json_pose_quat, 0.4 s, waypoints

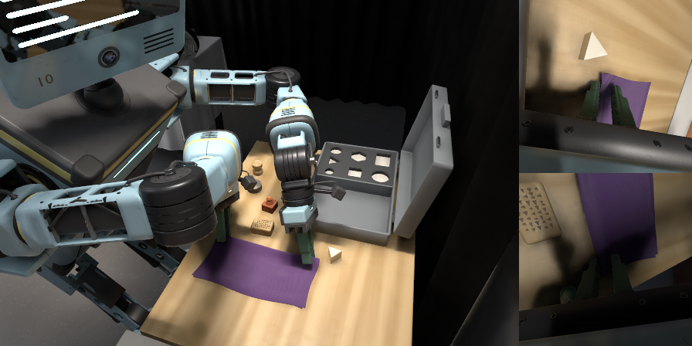R 353 1 22, 15 -45 -88, -2 -89 45, 18. L 559 -4 22, 28 -43 -86, -3 -90 44, 18. Base. Camera 661 -493 667, -30 72 -63, 94 33 -7
{"right": {"position": [0.353, 0.001, 0.022], "rotation": [0.232, 0.970, 0.008, 0.078], "gripper": 0.018}, "left": {"position": [0.559, -0.004, 0.022], "rotation": [0.224, 0.964, 0.016, 0.140], "gripper": 0.018}, "base": [0.000, 0.000, 0.000]}

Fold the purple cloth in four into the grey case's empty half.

{"right": {"position": [0.354, -0.008, 0.048], "rotation": [0.214, 0.972, 0.053, 0.083]}, "left": {"position": [0.548, 0.006, 0.048], "rotation": [0.221, 0.965, -0.026, 0.140]}}
